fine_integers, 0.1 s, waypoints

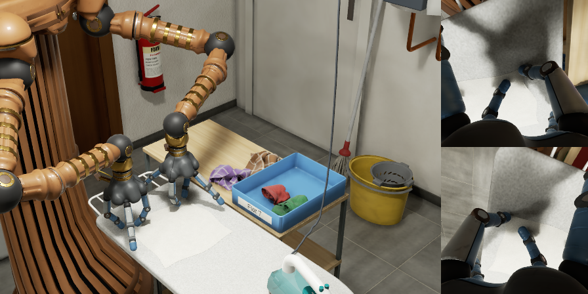R 409 -224 898, 1 0 -100, 83 56 1, 28, tips 0 -24 179, 146 0 157, 0 24 179, -145 0 158. L 512 -42 898, 1 -1 -100, 0 100 -1, 30, tips 0 25 179, 145 0 158, 1 -25 179, -146 0 158. Base. Camera 1269 -1575 2124, -32 80 -52, 93 36 -2
40903,-22362,89804,14716,27678,66,2834,0,-2367,17877,14621,1,15743,32,2427,17925,-14547,1,15796,51180,-4215,89815,44,31333,-91,2989,0,2455,17892,14525,0,15790,92,-2494,17916,-14560,3,15761,0,0,0

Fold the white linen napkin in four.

38499,-21675,89304,14727,27761,-32,3187,0,-2674,18021,14642,2,15713,129,2423,17918,-14578,1,15768,49244,-3349,89315,78,31444,50,3472,0,2521,17885,14565,0,15732,242,-2715,18013,-14544,3,15773,6,7,5
